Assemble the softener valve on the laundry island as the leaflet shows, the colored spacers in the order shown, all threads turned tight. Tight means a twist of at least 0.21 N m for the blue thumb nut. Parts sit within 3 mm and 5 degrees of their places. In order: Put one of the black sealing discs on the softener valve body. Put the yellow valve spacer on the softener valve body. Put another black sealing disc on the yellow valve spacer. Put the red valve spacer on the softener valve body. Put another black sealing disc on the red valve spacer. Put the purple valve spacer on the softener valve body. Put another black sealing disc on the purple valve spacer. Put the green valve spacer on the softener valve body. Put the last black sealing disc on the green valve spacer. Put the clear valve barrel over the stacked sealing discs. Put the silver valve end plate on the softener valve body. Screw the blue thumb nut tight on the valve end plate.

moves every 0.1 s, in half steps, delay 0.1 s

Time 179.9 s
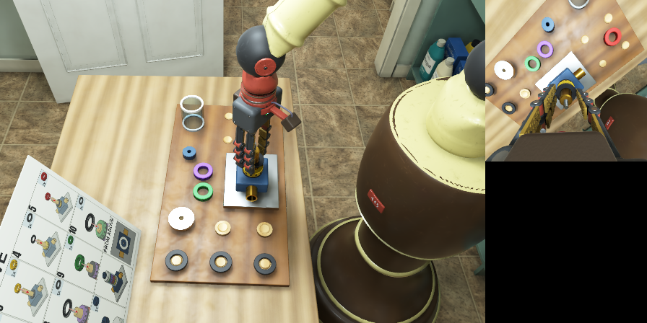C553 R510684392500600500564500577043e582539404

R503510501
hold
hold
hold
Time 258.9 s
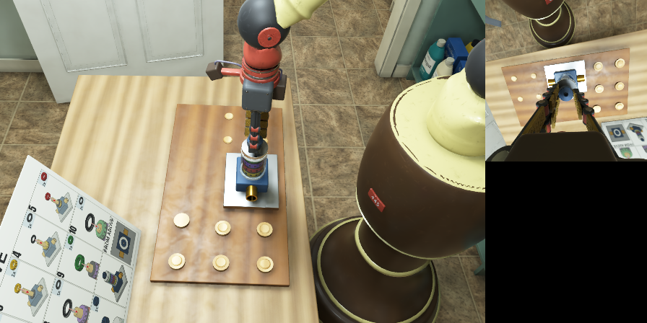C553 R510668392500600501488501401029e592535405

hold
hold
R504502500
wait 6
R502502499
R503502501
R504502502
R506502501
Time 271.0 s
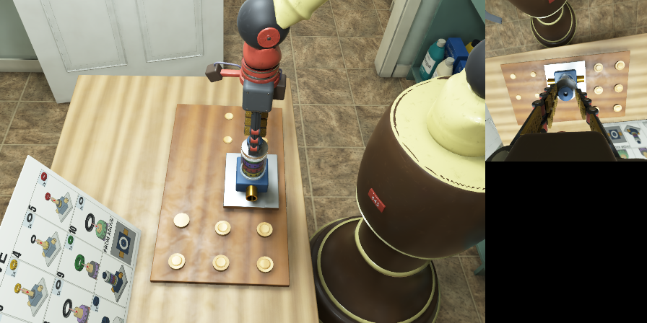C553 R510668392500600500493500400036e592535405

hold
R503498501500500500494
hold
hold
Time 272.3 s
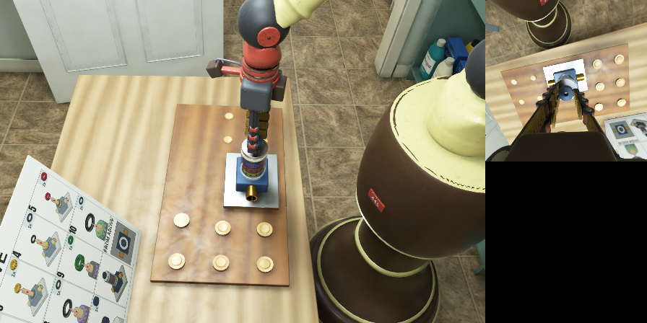C553 R510668392499600500471500404030e592535406

R503500501502612499500
R503500501502612499500
R503498501500612500500
R502498499500614500500
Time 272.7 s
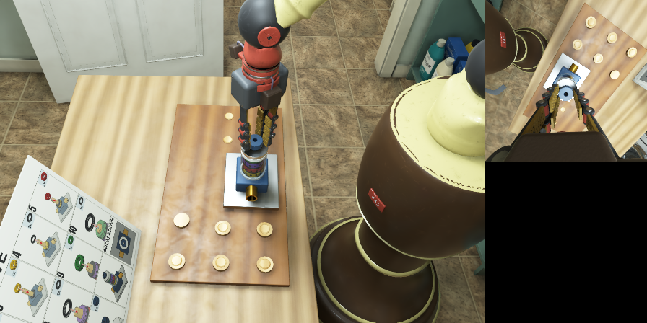C553 R510668393499600500411499455030e592535406

R502498499502614499500
R502498499500612500500
R500500500500612500500
R500500500500612500500
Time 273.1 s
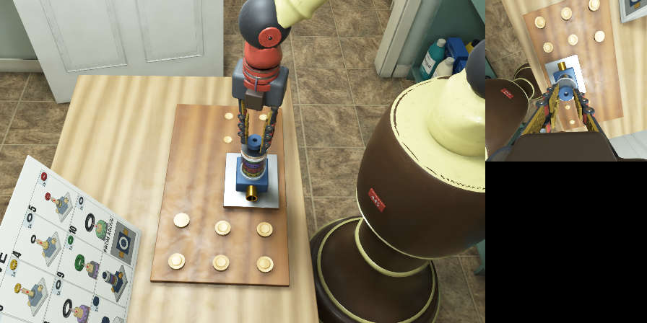C553 R510668393500600500406499535030e592535405

R500500500500612500500
R500500500500612500500
R498500501501612502500
R498500501501610502500
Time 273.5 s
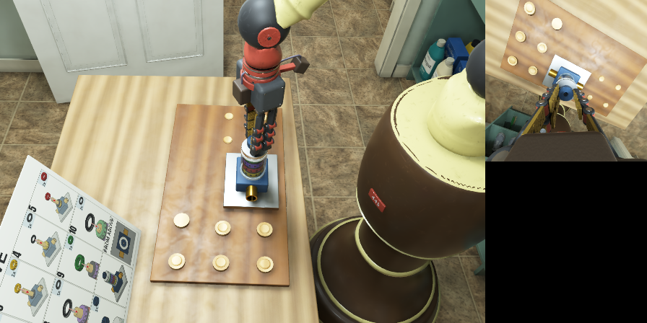C553 R510668392500600500462500593030e592535405

R498500501501610502500
R498500501501612502500
R497498502501612502500
R498498504501612502500
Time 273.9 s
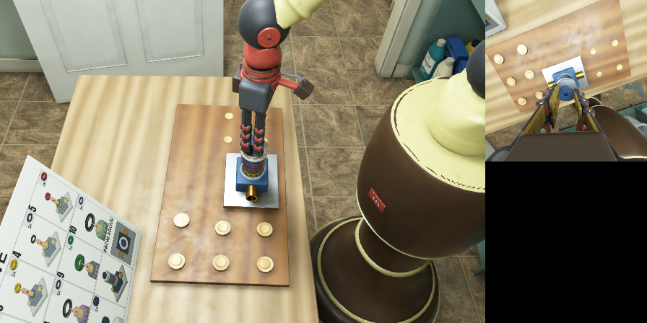C553 R510668392500600500541500591030e592535405

R498498504501612502500
R498498504503612501500
R498498504503612501500
R499498506503612501500
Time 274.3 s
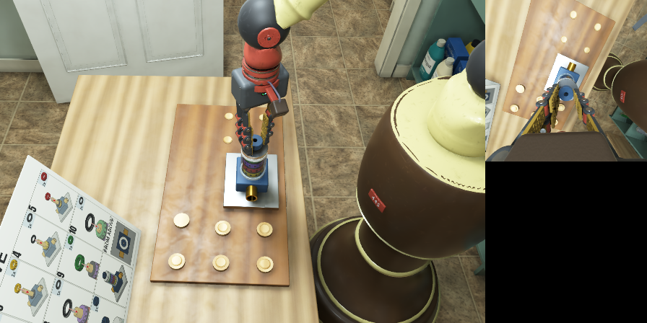C553 R510668392500600500595500532030e592535405

R500498504501612502500
R500498504501612502500
R500498504501612502500
R500498504503612501500
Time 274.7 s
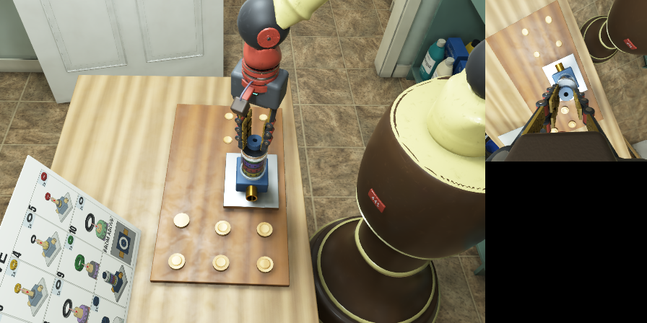C553 R510668392500600500588500452030e592535405

R500498504502606499511
R502498503501576502500
R502498503501534502500
R502498503500470500500
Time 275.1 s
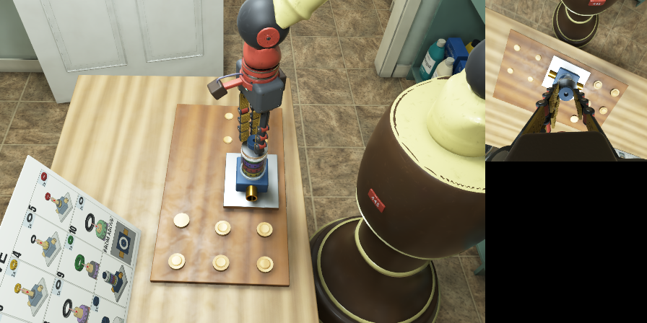C553 R510668392499600500541500409030e592535406

R502498503502418499500
R502498503501392502500
R503498501500388500500
R503496501500388500500
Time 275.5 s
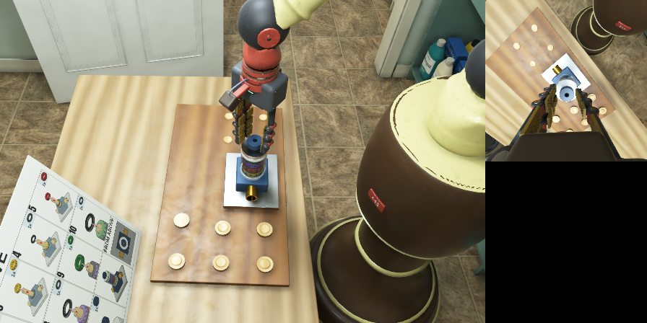C553 R510669393499600500585501447041e592535405

R500496500500388500500
R501496502500388500500
R503498501499388498500
R503498501499388498500
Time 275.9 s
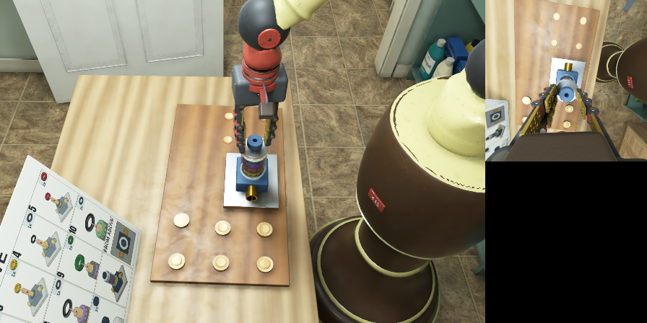C553 R510668392499600501597500526041e592535405

R501498502498388501500
R501496502498390501500
R503496501500390500500
R503498501500388500500
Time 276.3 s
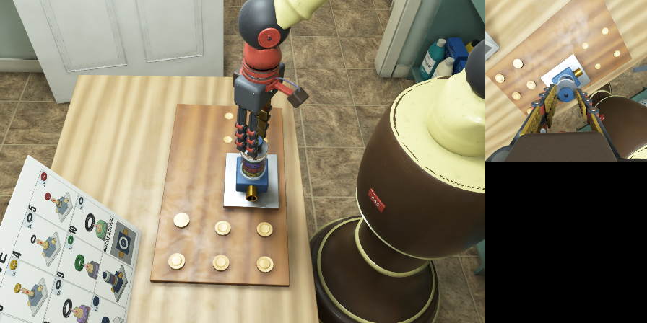C553 R510668392499600500547500588041e592535406

R501498502500388500500
R501498502500388500500
R501496502500388500500
R503496501499388498500
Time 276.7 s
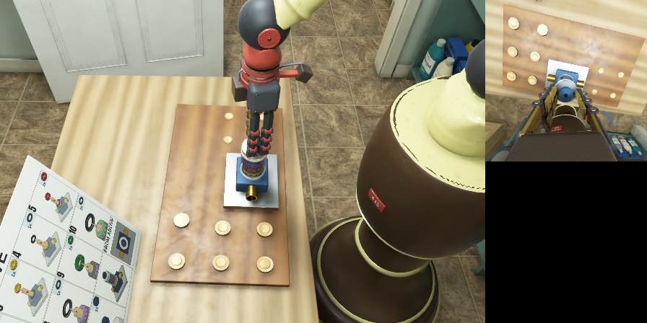C553 R510669392499600500467500595041e592535405

R503496501499390498500
R503498501500390500500
R501498502498388501500
R503498501498388501500
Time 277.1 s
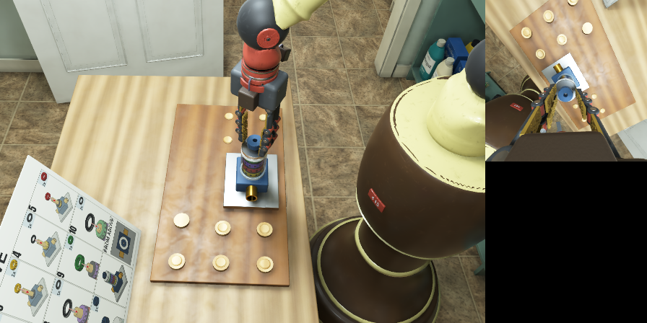C553 R510669392500600500409500541041e592535405

R503496501500388500500
R503496501500388500500
R501496502500388500500
R501498502498390501500
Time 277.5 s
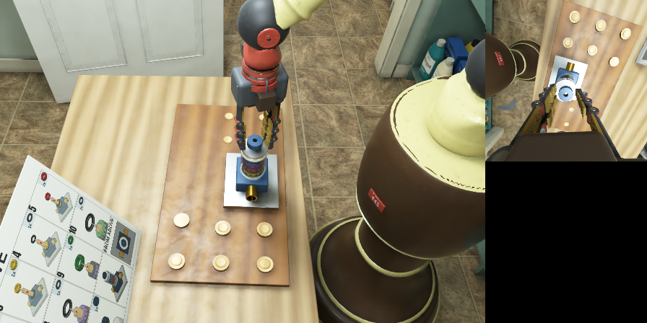C553 R510668392500600500408500461041e592535405

R503498501498390501500
R503498501500388500500
R503496501500394500485
R500496500500424500500
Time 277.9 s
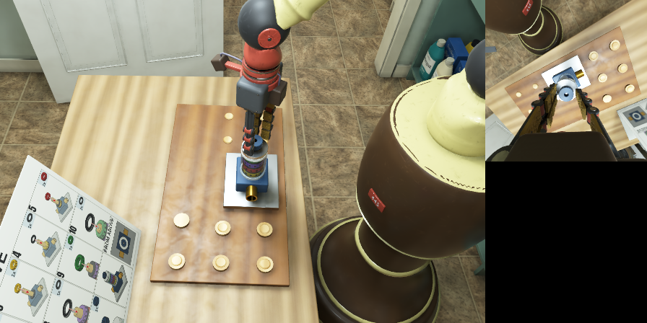C553 R510669392500600500465500406041e592535405

R501498502500458500500
R503498501500484500500
hold
hold
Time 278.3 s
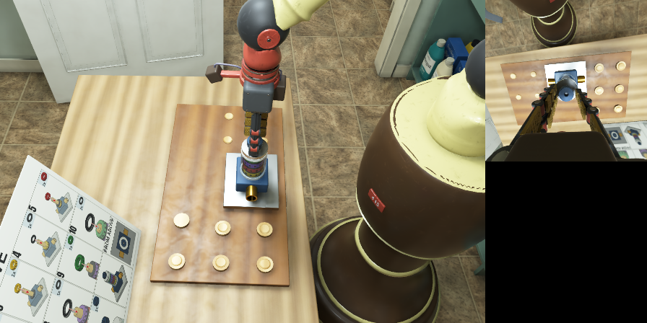C553 R510669392500600500493500400038e592535405

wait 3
R502496503500500500494
hold
hold
R502496503500544500500
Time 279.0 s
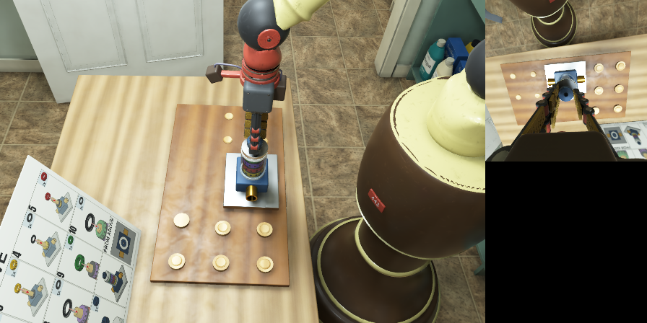C553 R510669392500600500493500400030e592535405

R502496503500590500500
R501496502500612500500
R501496502500614500500
R501496502500612500500
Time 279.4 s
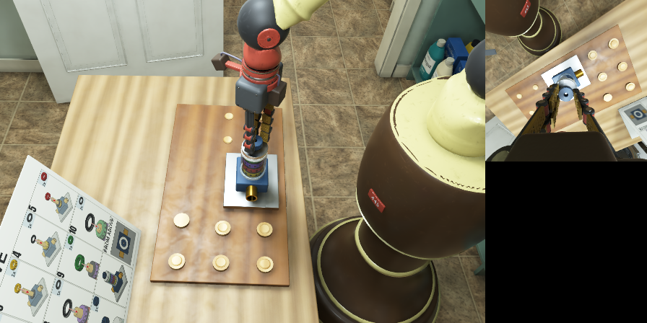C553 R510669392500600500444500417030e592535405

R501496502500610500500
R501496502500612500500
R501496502503612501500
R500496500502612499500
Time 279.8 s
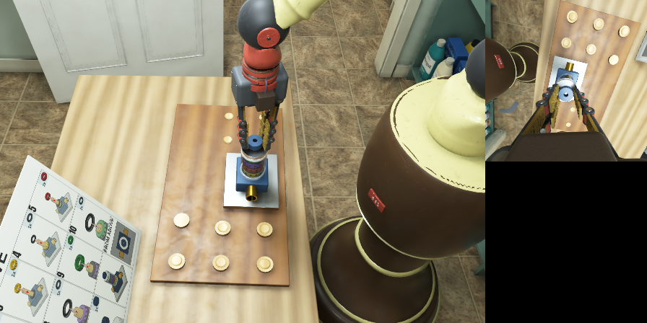C553 R510669393500600500401500485030e592535406

R500496500500612500500
R500496500501612502500
R500496500501610502500
R500496500501610502500
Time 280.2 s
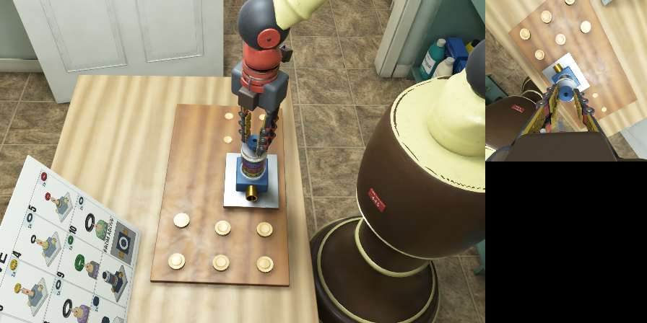C553 R510669393500600500421500562030e592535405

R500498500501612502500
R498498501501612502500
R498498501501612502500
R498498501501612502500
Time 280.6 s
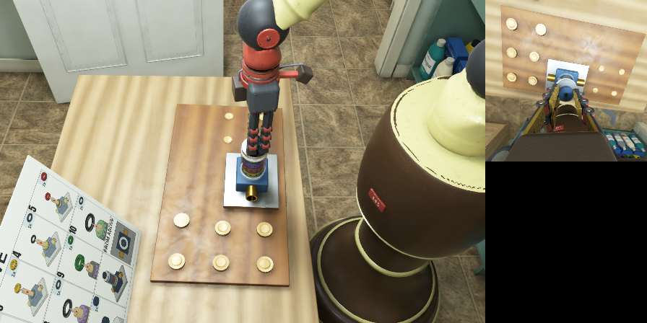C553 R510669392500600500491500600030e591535405

R498498501501612502500
R499498503501612502500
R499498503503612501500
R499498503503612501500
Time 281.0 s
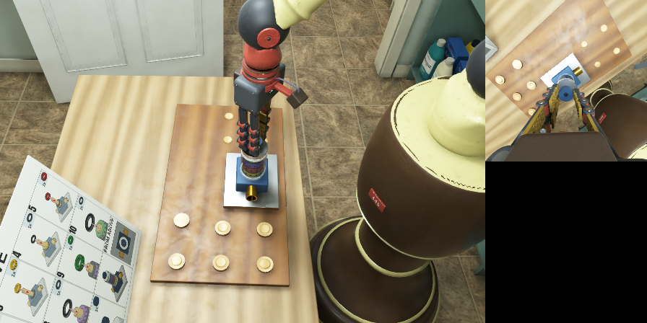C553 R510669392500600499567500574030e592535405

R499498503503612501500
R499498503501612502500
R499498503500610500500
R499498503500610500500
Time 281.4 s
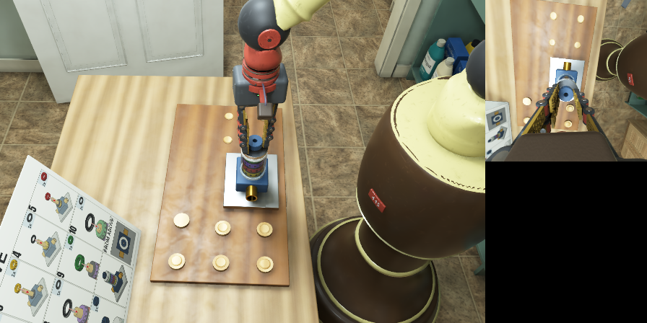C553 R510669392500600500600500502030e592535405

R500498504501612502500
R500498504503612501500
R500496504502606499512
R502496503500576500500
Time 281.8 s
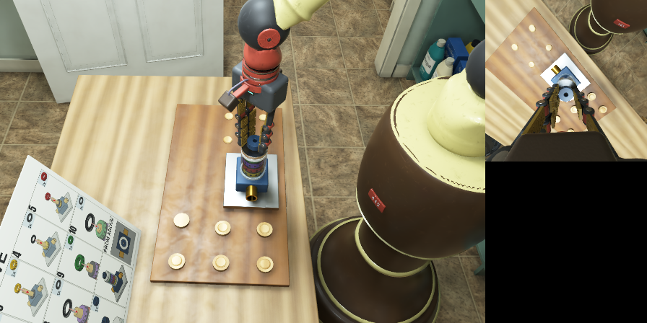C553 R510669392500600500570500428030e592535405

R502498503501534502500
R502496503501472502500
R501498502500418500500
R501498502500392500500
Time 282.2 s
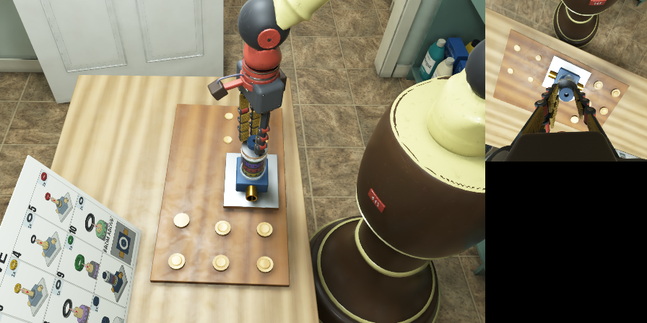C553 R510669393499600500550500413036e592535405

R503498501500388500500
R503496501500388500500
R503496501500388500500
R503498501499388498500
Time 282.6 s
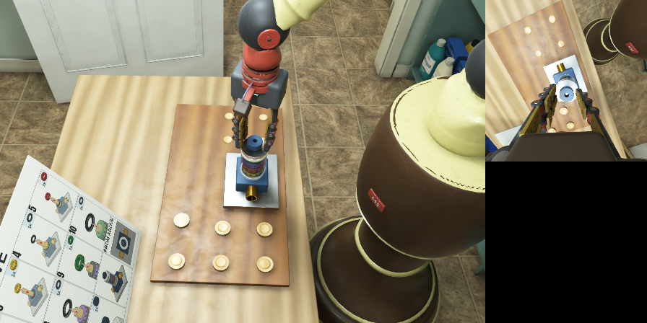C553 R510669392499600500597501476042e592535405

R503498501499390498500
R501498502500390500500
R501496502498388501500
R503496501498388501500
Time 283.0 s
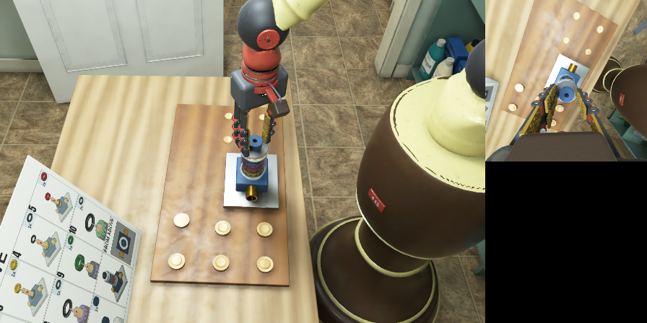C553 R510669392500600500584500554042e592535405

R503496501500388500500
R501498502500388500500
R501498502500390500500
R501498502500390500500
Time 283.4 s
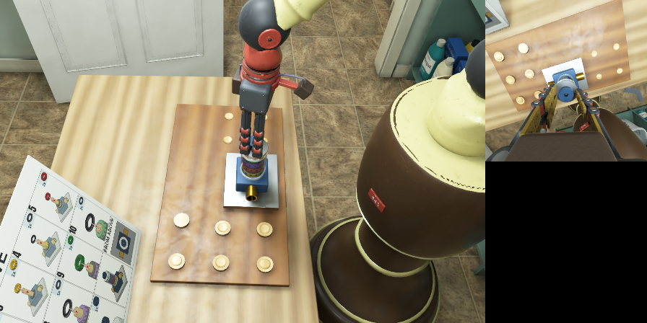C553 R510669392499600500517500599042e592535405

R503496501500388500500
R503496501499388498500
R503498501500388500500
R501498502500388500500
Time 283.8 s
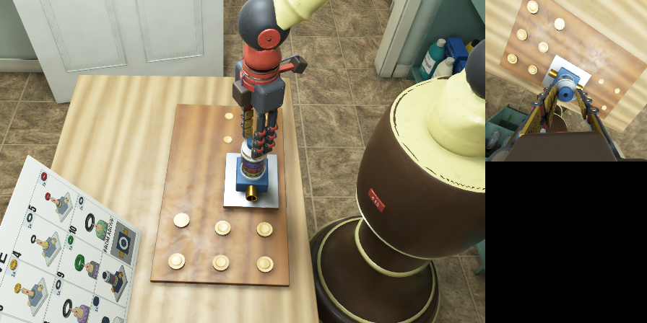C553 R510669392500600500440500580042e592535405

R503496501500388500500
R501496502498390501500
R503498501498390501500
R503498501500388500500
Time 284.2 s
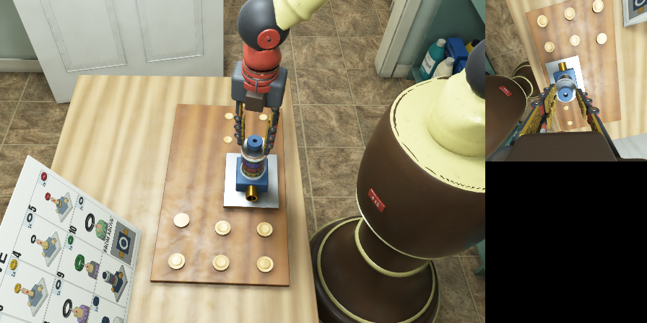C553 R510669392499600500401499511042e592535405

R503496501500388500500
R501496502500388500500
R501498502500388500500
R503498501500388500500
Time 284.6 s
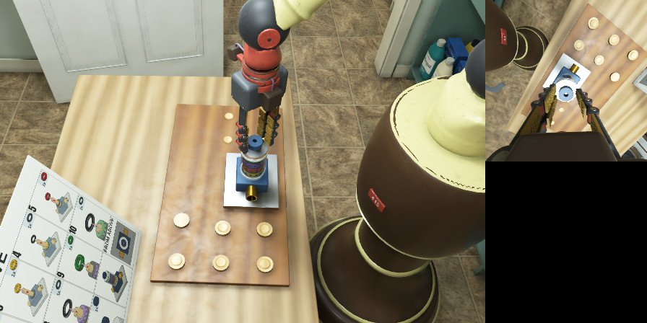C553 R510669392500600500424500434042e592535405

R503498501500396500484
R503496501500426500500
R501496502499458498500
R501496502497482499500
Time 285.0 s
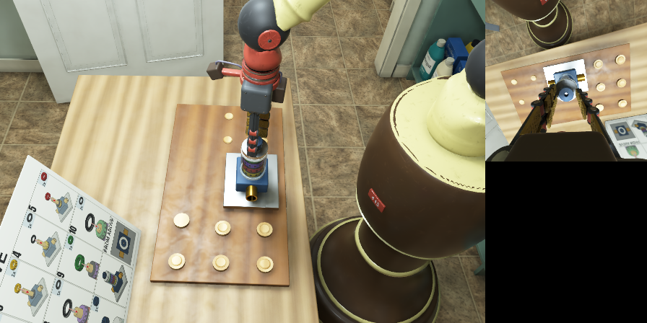C553 R510669392499600501486501401042e592535405

hold
hold
hold
hold
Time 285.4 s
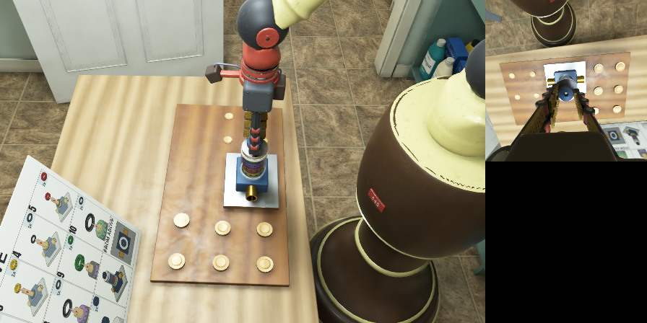C553 R510669392500600499494499400030e592535406

hold
R504498502501500502494
hold
hold
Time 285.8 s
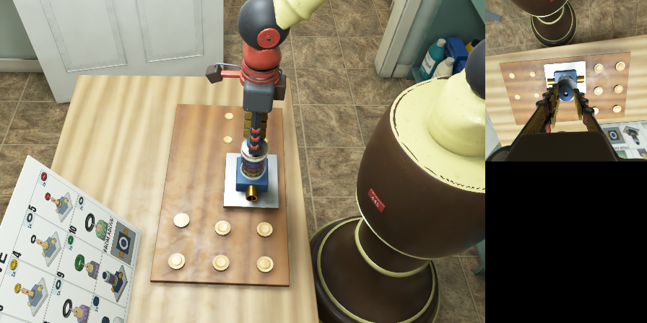C553 R510669392499600500494500400030e592535406

R504498502502546499500
R504498502502592499500
R504498502501612497500
R503498501501612497500
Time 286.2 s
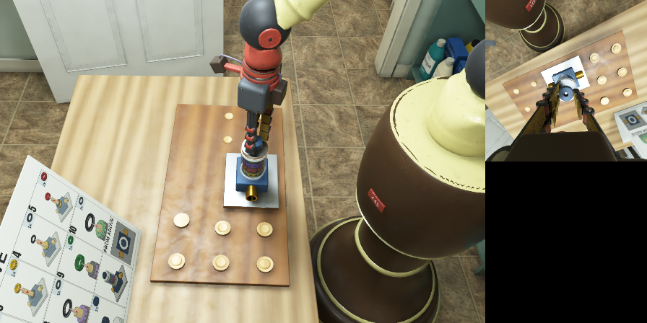C553 R510669392499600500453499411030e592535406

R503498501502612499500
R503498501502612499500
R503498501502612499500
R502498499500612500500
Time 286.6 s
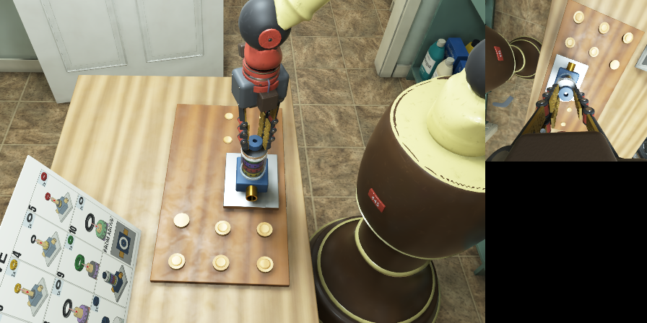C553 R510669393499600500403499474030e592535405

R500498500500612500500
R500498500500612500500
R500498500500612500500
R500498500500612500500
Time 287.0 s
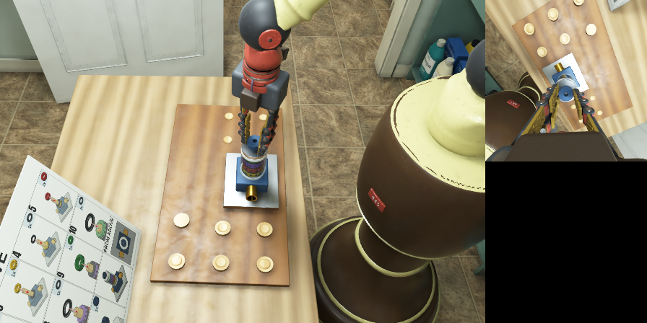C553 R510669393500600501415499553030e592535405

R500498500500614500500
R498498501500614500500
R498498501501612502500
R498498501501612502500
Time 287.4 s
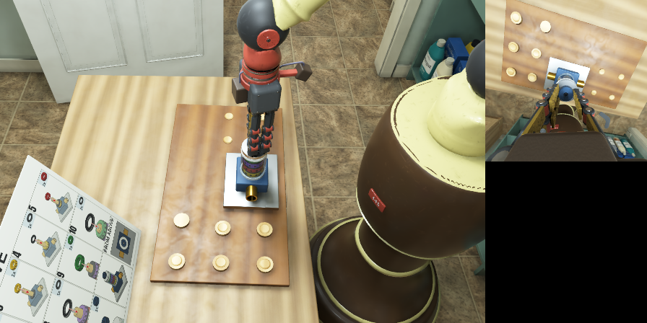C553 R510669392501600500482500598030e591535405

R498498501501612502500
R498498501501612502500
R498498501501612502500
R499498503503612501500
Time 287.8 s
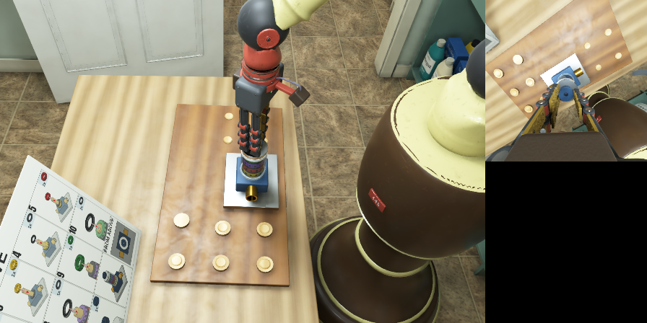C553 R510669392500600499559500580030e591535405

R498498504503612501500
R498498504503612501500
R499498503503612501500
R500498504501612502500
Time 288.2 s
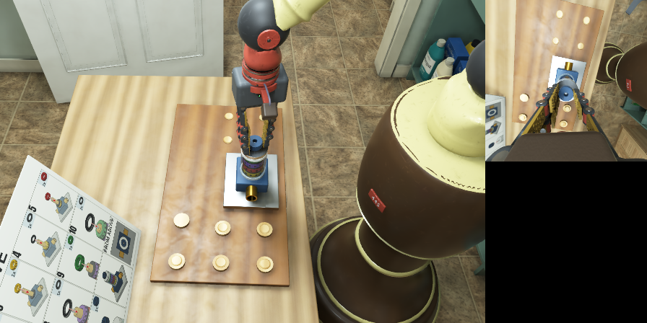C553 R510669392500600500599500511030e592535405

R500498504501612502500
R500498504501612502500
R500498504501612502500
R500498504501606502512
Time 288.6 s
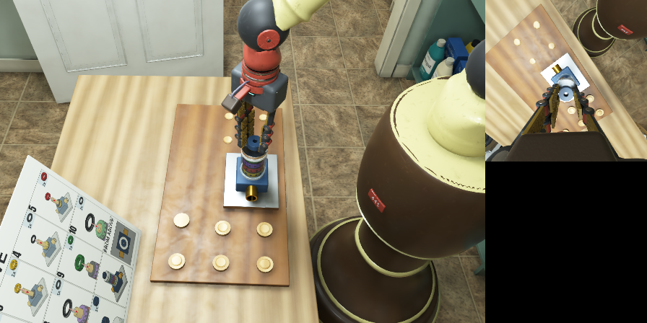C553 R510669392500600500576500435030e592535405

R502498503502576499500
R502498503502536499500
R502498503501474502500
R502498503501422502500
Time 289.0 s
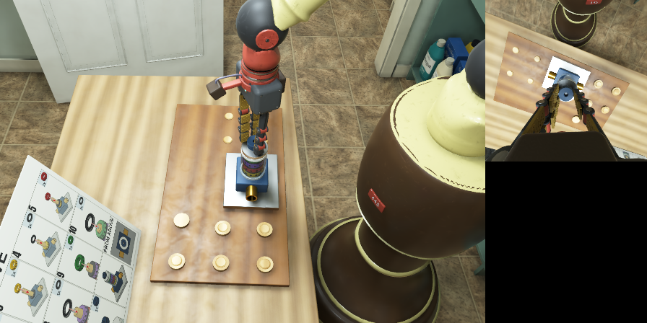C553 R510669392500600500542500409032e591535405

R503496501500398500500
R502496499500396500500
R501496502500396500500
R501496502500394500500
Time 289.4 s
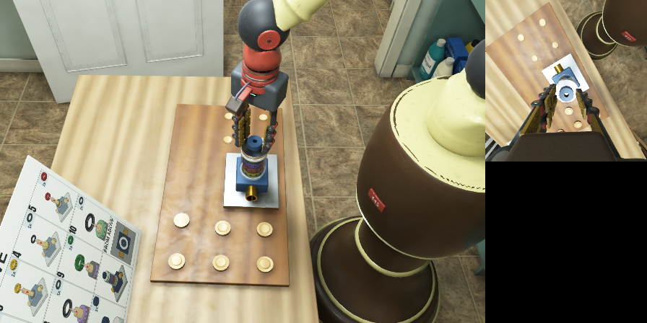C553 R510669392499600500592501460042e592535405

R501496502497394499500
R503498501497396499500
R503498501500396500500
R503498501500394500500
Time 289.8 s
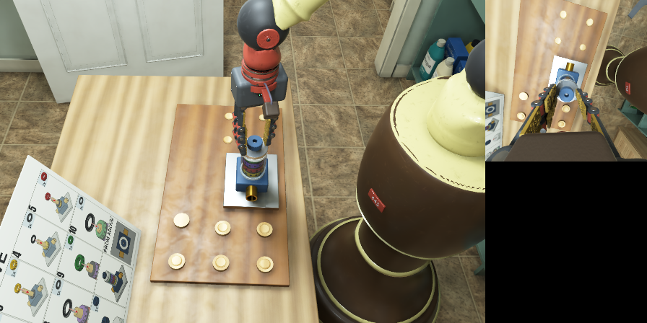C553 R510669392500600500594500535042e592535405

R501496502500394500500
R501496502500396500500
R501496502500396500500
R503498501500396500500
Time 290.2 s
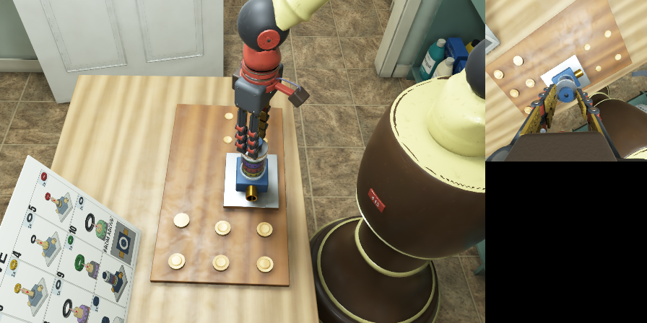C553 R510669392500600500542500591042e592535405

R503498501500394500500
R503498501499394498500
R501496502499396498500
R501498502498396501500
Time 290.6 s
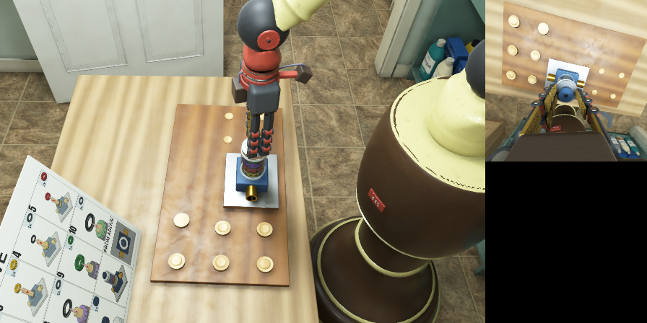C553 R510669392500600500467500594042e592535405

R503498501498394501500
R504496502500400500480
R501496502500428500500
R500498500500460500500
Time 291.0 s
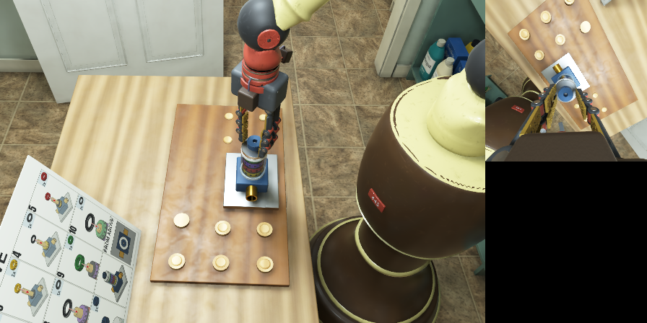C553 R510669393500600500412500548042e592535405

R503498501500484500500
hold
hold
hold
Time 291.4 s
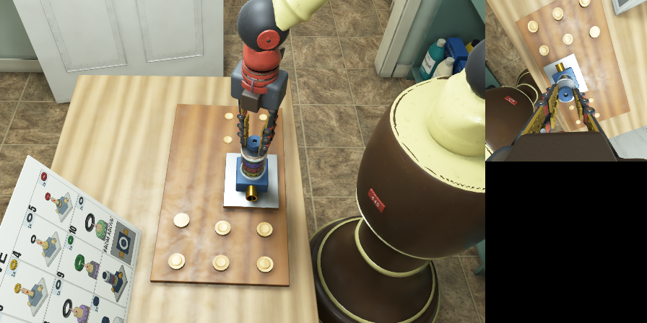C553 R510669392500600500407500537030e592535405

hold
hold
R501496502500500500490
R501496502500506500500
